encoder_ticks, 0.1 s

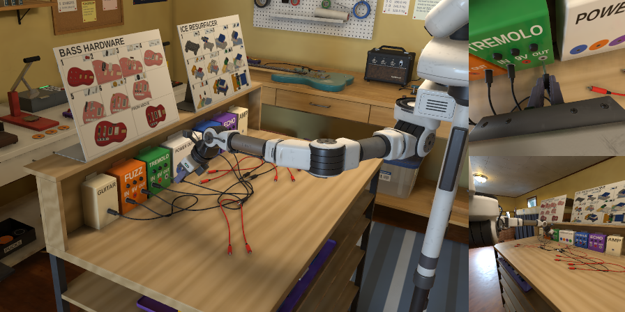R joints -69 92 96 81 97 48 -17, 900 277 904, 62 0 -79, 0 -100 0, 12. Torso joints 620. Base. Camera 67 1454 1600, 44 -81 -39, -87 -49 3
1268,3097,3137,2975,3154,2589,1856,12,620,0,0,2048

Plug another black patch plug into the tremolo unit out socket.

1279,3095,3136,2957,3151,2589,1865,0,620,0,0,2048
